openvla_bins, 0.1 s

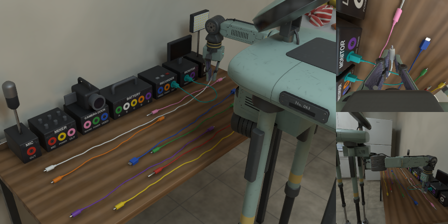R 199 -161 1749, 0 83 55, 92 22 -32, 12. Base. Camera 905, 0 -83 -55

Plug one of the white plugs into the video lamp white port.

131 124 130 128 116 121 0 128 128 128
